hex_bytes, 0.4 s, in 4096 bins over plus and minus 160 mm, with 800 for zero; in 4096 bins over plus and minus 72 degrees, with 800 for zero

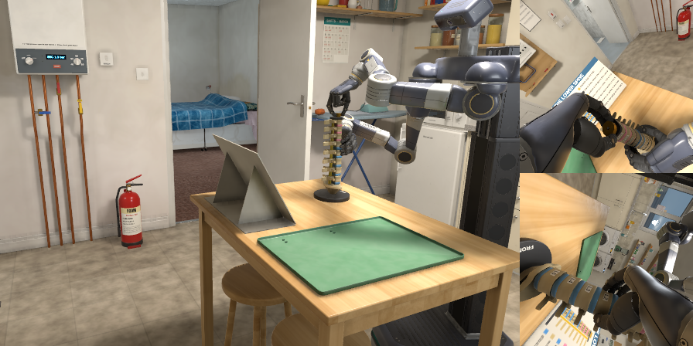R 323 340 1719, -70 37 -61, 66 0 -75, 41, tips 15 18 124, 21 73 126, 4 75 126, -12 73 122, -28 72 109. L 316 183 1714, 0 100 0, 100 0 9, 19, tips 16 -29 124, 24 -63 125, 6 -63 125, -9 -40 63, -21 -39 57. Base. Camera 1275, 0 25 97, 100 -1 0

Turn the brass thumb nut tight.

800800800800800800B9580080080080080080080080080080080080080080080080780A8037FC7F9ADCF738008008007FF80D7F97F88147FA7FF8017CF7F98007EA800800800
